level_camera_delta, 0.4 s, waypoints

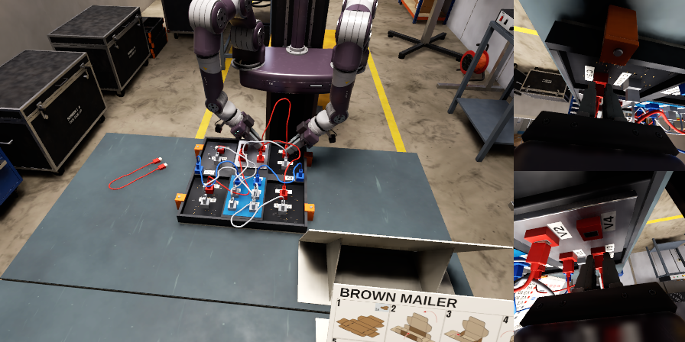R 8 749 936, 64 76 -7, 9 1 100, 17. L 125 767 929, -64 76 7, -10 0 -99, 17. Base. Camera 837, 0 69 72, 100 0 0

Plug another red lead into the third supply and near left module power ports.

R502506500500500501483 L499506501500500499483 B500500500
